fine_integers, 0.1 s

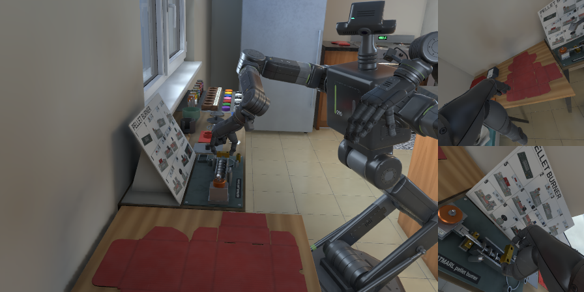R 538 -53 118, -10 -25 -96, 93 -36 -1, 24, tips 15 20 124, 15 73 125, 6 45 62, -10 43 56, -22 42 51. L 328 429 334, 0 0 -100, -100 0 0, 96, tips 15 12 123, 21 -106 124, 4 -106 125, -13 -107 122, -28 -104 102. Base. Camera 922 1155 630, -27 -89 -36, -96 28 2
53848,-5310,11799,24469,16840,-3451,2401,1505,2008,12434,1496,7328,12530,620,4490,6238,-1014,4337,5589,-2188,4172,5131,32823,42889,33398,22198,-22202,4,9600,1503,1197,12309,2112,-10565,12424,401,-10618,12530,-1256,-10691,12154,-2816,-10436,10223,0,0,0

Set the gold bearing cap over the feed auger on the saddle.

55729,-408,10479,24369,17087,-3305,893,1629,3984,12018,1732,5372,12086,621,4493,6229,-1026,4366,5563,-2126,4098,5155,32827,42890,33355,22202,-22208,5,9600,1503,1197,12309,2111,-10565,12424,400,-10618,12530,-1256,-10691,12154,-2816,-10436,10223,-4,-7,-1
